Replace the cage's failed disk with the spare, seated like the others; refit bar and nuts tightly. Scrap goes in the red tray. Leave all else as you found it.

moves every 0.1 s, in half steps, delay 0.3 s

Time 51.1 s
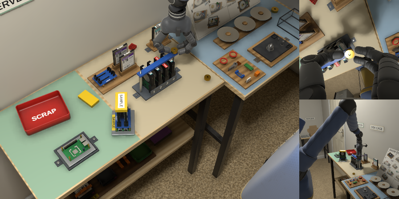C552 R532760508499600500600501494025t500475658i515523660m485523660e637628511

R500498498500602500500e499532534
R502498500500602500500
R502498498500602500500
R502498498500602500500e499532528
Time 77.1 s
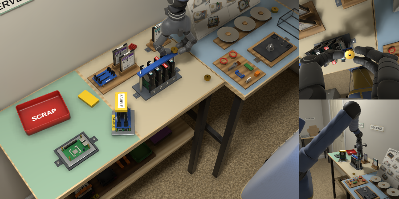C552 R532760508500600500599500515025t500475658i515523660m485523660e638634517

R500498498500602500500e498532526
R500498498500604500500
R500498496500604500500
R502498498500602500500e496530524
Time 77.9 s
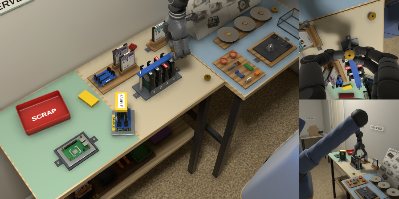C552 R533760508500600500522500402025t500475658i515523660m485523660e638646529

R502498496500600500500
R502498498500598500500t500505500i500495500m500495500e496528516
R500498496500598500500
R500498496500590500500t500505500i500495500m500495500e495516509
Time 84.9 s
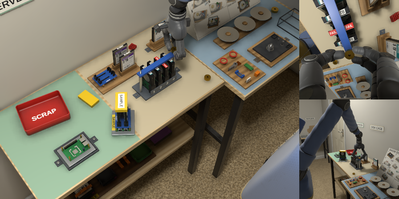C552 R533760508500600500470500595014t500479658i515517659m485516659e634618497

R500490498t500515491i500487493m500489494
R500488498t500517490i500485492m500488494
R500488498500500500500
Rt500518491i500483492m500486494
Rt500517492i500484493m500487495
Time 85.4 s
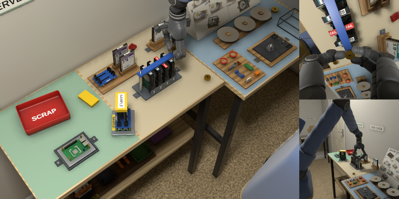C552 R533759508500600500470500596012t500481657i515516659m485515658e635618496

Rt500516492m500488495
Rt500514493i500486493m500489495
R500486498t500510495i500489495m500492496
R500472498500504500500t500508496i500491496m500494497
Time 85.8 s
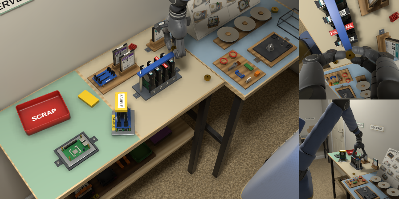C552 R533759508500600500471500596012t500481657i515516660m485515659e635618496

R502462500500522500500t500507497m500495498e515500509
R509462505500544500500i500492496e526516538
R524468518500568500500e539536571
R537474531500586500500t500509495i500491495m500494497e550544582
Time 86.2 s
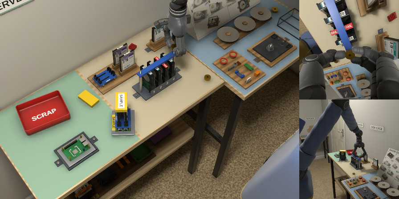C552 R533754508500600500477500597013t500480658i515516660m485515659e637617496

R548486540500596500500t500510495i500490495
R552496541500596498500m500493497
R548512538500596498500
R539526530500596500500
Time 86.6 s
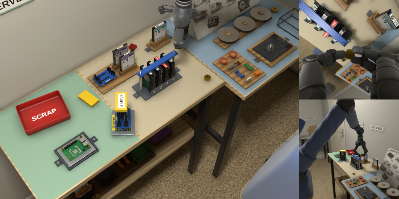C552 R540749514499600500534500594013t500480658i515516660m485515659e648624511

R531542525500598500500e519546552
R522550518500596498500e506546548
R513558509500596498500e497554549
R511568505502598500500e495562553
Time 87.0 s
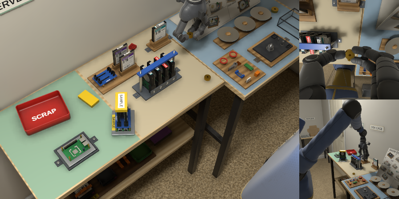C552 R549755522499600499587501549013t500480658i515516660m485515659e656632522

R506572503502596500500e491564549
R502574500502596500500e486566547
R502574498500590500500e484566544
R500568496500582500500e486562540
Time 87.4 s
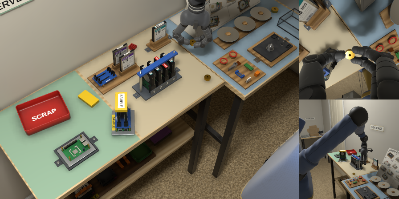C552 R551769524500600500598500480013t500480658i515516660m485515659e655644532

R500556496500562500500e489552531
R500540498502538500500e492536521
R500530498502518500500e493526515
R500526496e495522513
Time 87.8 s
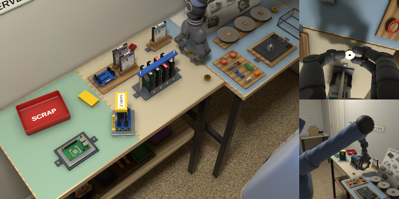C552 R551784524500600499570499429013t500480658i515516660m485515659e652656540

R500518498e497516508
Re500506504
R500498498
R500498496500500502500
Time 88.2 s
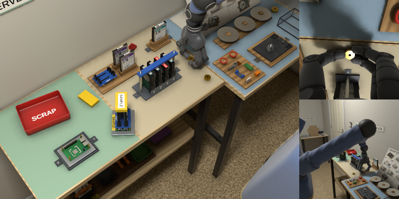C552 R551790524501600500564500424013t500480658i515516660m485515659e650660542

hold
R500498498500500500500t500509495i500491495m500494497
Rt500504498i500496498m500497499
Rt500499500i500500501m500501500
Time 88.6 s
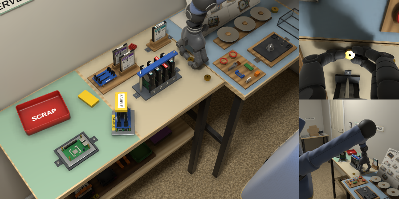C552 R551790524500600500564500424013t500480658i515516660m485515659e651660542

Rt500498500i500502500m500502500
Rt500497500i500503500m500503500
Rm500503500
hold
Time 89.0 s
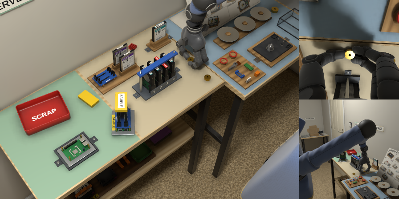C552 R551790524500600500565500424016t500478659i515517661m485516659e651660542

Rt500501500i500501500
Rt500501500
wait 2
R500470498t500495500i500506500m500506500
R500438498t500494500i500507500m500508500e515468485
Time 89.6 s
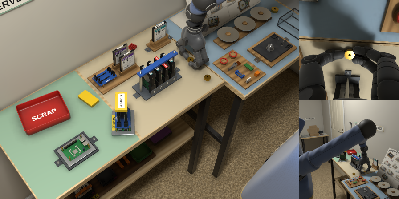C552 R551790524500600500565500424020t500477658i515520660m485519659e651660542

R500408498e522452476
R500392496t500498500e523448472
R495386494e519446468
R491386489e511446465
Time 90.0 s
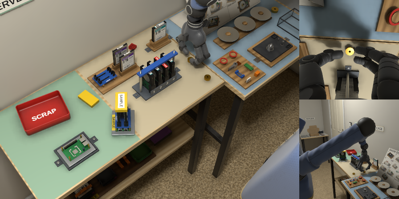C552 R551779524500600500564500424031t500472659i515526660m485526660e654654539

R474392476e492450461
R456406462e470458459
R437430446e446468457
R423454433e428478461
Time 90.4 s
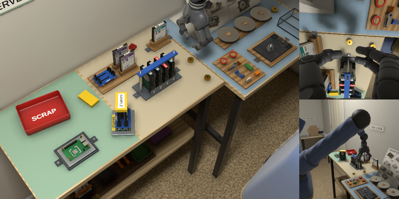C552 R549756522499600500565500424033t500471659i515526660m485527660e656642531

R417478427e416492464
R415492426e415502468
R417506425e415510470
R423512433e421514473
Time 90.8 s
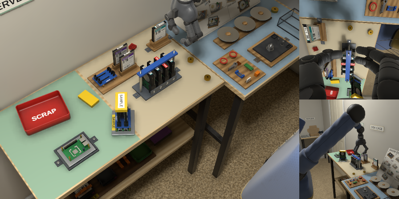C552 R534745509500600500565500424033t500471659i515526660m485527660e642636522

R445522451e440518486
R467528469
R487520485
hold
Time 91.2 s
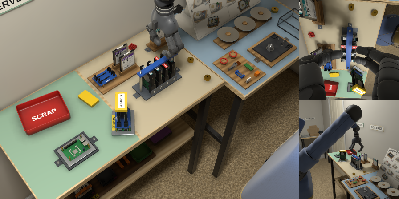C552 R519748496501600500565500424033t500471659i515526660m485527660e626638515

hold
hold
hold
hold
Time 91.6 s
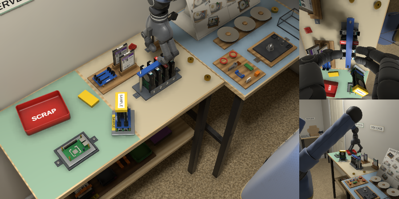C552 R517751494500600500565500424033t500471659i515526660m485527660e623640516

hold
R502516496
R503534494500498500500
R503542494
R502536496
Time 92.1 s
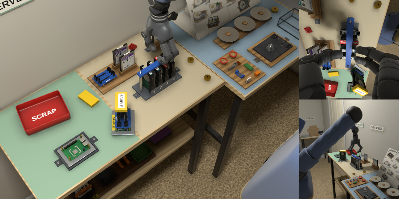C552 R517752494500600500565500424033t500471659i515526660m485527660e623640516

R502528496
R500520496
R500510498
R500502498
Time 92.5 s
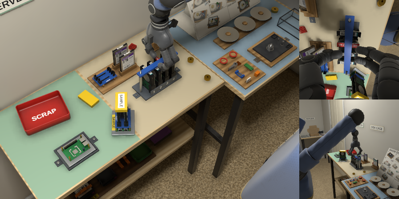C552 R518760494500600500565500424033t500471659i515526660m485527660e622645519

hold
Rt500506500i500495500m500496501
Rt500507500
Ri500495500m500495500
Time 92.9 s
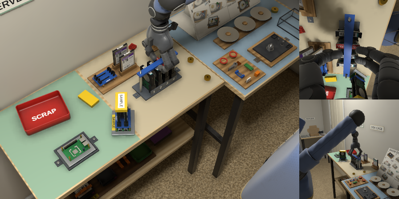C552 R518762494500600500565500424033t500471659i515526660m485527660e621646520

Rt500503500i500495500m500495500
Rt500497500i500495500m500495500
Ri500495500m500495500
Ri500495500m500495500
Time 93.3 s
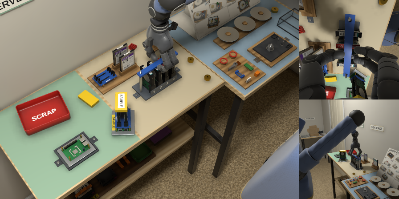C552 R518762494500600500565500424021t500477659i515521660m485522660e621646520

Ri500495500m500495500
Ri500494500m500495500
Ri500494500m500495500
Ri500499500m500495500
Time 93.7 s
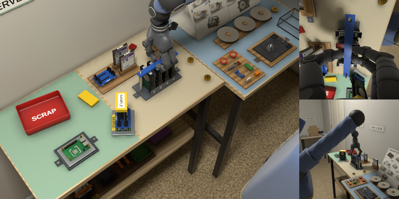C552 R518762494500600500565500424018t500474659i515514660m485516660e621646520

Ri500500499m500495500
Rt500504499i500498498m500499499
Rt500506498i500496498m500497498
Rt500508497i500494497m500495496
R500500498t500509496i500492496m500493496
hold
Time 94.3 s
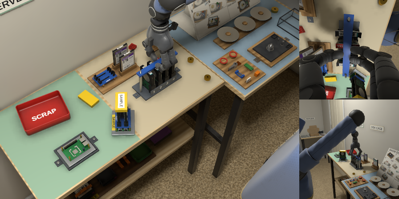C552 R518762494500600500565500424014t500475659i515512660m485512661e621646520

hold
R500488498
R500474498
R500466498e507482487
R500464496
R501462494
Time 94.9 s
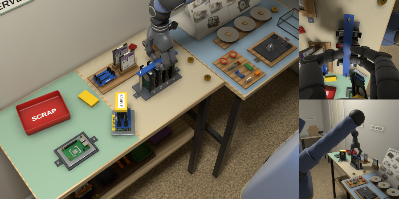C552 R518760494500600500565500424014t500476659i515512661m485512661e622645519

R505462485
R521466462
R536472436
R548482417e522484498
